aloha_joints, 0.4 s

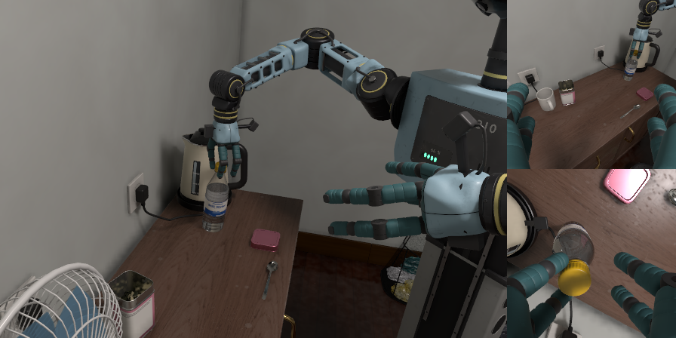R joints 41 108 -54 114 -82 75 109, 338 -486 214, 0 0 -100, 17 99 0, 41, tips 19 -29 131, 19 29 131, -19 28 131, -19 -27 131. L joints 49 45 -23 108 -70 72 -123, 481 89 449, 15 -92 -35, -99 -17 1, 112, tips 19 66 131, 19 -66 131, -19 -66 131, -19 66 131. Torso joints 767. Camera 864 367 679, -54 -73 -42, -82 56 8
[0.856, 0.788, -0.400, 1.887, -1.218, 1.252, -2.141, 1.00, 0.019, 0.066, 0.131, 0.019, -0.066, 0.131, -0.019, -0.066, 0.131, -0.019, 0.066, 0.131, 0.724, 1.882, -0.946, 1.984, -1.437, 1.301, 1.902, 0.37, 0.019, -0.029, 0.131, 0.019, 0.029, 0.131, -0.019, 0.028, 0.131, -0.019, -0.027, 0.131, 0.767]

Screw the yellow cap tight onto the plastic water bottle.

[0.855, 0.789, -0.399, 1.887, -1.218, 1.252, -2.141, 1.00, 0.019, 0.066, 0.131, 0.019, -0.066, 0.131, -0.019, -0.066, 0.131, -0.019, 0.066, 0.131, 0.720, 1.882, -0.955, 1.920, -1.423, 1.297, 1.836, 0.37, 0.019, -0.029, 0.131, 0.019, 0.029, 0.131, -0.019, 0.028, 0.131, -0.019, -0.028, 0.131, 0.767]
